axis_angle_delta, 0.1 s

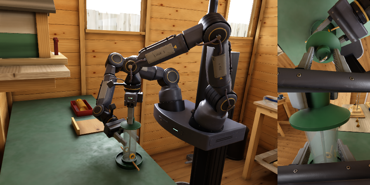R 454 105 106, -27 93 -24, 96 28 0, 57. L 455 101 204, 1 0 -100, -52 -86 0, 43. Base. Camera 816 827 550, -46 -85 -28, -88 46 5

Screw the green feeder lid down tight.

right position: 0.0 0.0 -0.4; rotation: -0.99 -0.16 -0.06 0.8; gripper: 5.2
left position: 0.1 0.1 -0.1; rotation: 0.00 0.04 1.00 1.5
base: 0.0 0.0 0.0
